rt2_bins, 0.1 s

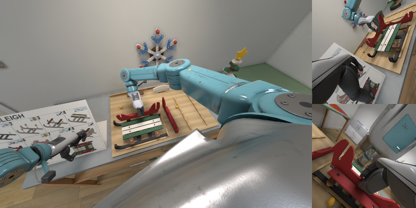R 432 -164 129, -10 4 -99, -95 29 10, 1, tips 15 40 123, 23 56 124, 6 56 124. L 398 157 166, 0 -1 -100, -70 71 0, 27, tips 16 -18 107, 16 -76 108, 6 -43 74. Base. Head -35 52. Camera 96 -43 654, 51 -35 -79, -57 -82 0

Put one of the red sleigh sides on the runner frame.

0 128 128 126 128 128 128 255 128 128 128 128 128 128 128 128 128 128 128 128 128 128 128 184 128 128 128 128 128 128 128 128 128 128 128 128 128 128
